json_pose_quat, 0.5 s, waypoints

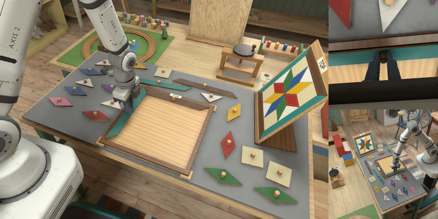R 444 -128 50, 0 1 -100, 100 -10 0, 12. Camera -98 -437 680, 66 21 -72, 30 -95 1
{"arm": {"position": [0.444, -0.128, 0.050], "rotation": [0.002, -0.740, -0.673, -0.004], "gripper": 0.012}}

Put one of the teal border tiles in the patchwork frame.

{"arm": {"position": [0.446, -0.124, 0.042], "rotation": [-0.044, -0.738, -0.672, 0.044], "gripper": 0.000}}
